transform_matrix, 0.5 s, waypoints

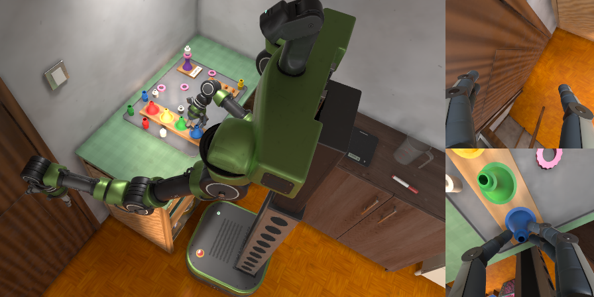R 373 -239 84, 0 0 -100, -51 -86 0, 25, tips 0 -21 146, 12 21 147, -12 22 147. L 707 354 145, 47 10 -88, -86 -18 -48, 126, tips 0 75 145, 12 -74 147, -12 -74 147. Base. Camera 4 596 1325, 14 -53 -84, -92 -39 9
right matrix: 0.860 -0.510 -0.002 0.373 -0.510 -0.860 -0.002 -0.239 0.000 0.003 -1.000 0.084; gripper: 0.025; thumb: 0.000 -0.021 0.146; index: 0.012 0.021 0.147; middle: -0.012 0.022 0.147
left matrix: 0.207 -0.858 0.470 0.707 -0.978 -0.181 0.101 0.354 -0.002 -0.480 -0.877 0.145; gripper: 0.126; thumb: 0.000 0.075 0.145; index: 0.012 -0.074 0.147; middle: -0.012 -0.074 0.147
base: 0.000 0.000 0.000

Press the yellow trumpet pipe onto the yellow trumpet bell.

right matrix: 0.794 -0.608 -0.003 0.364 -0.608 -0.794 -0.003 -0.281 0.000 0.004 -1.000 0.138; gripper: 0.049; thumb: 0.000 -0.034 0.145; index: 0.012 0.033 0.146; middle: -0.012 0.032 0.147
left matrix: 0.207 -0.858 0.470 0.707 -0.978 -0.181 0.101 0.354 -0.002 -0.481 -0.877 0.145
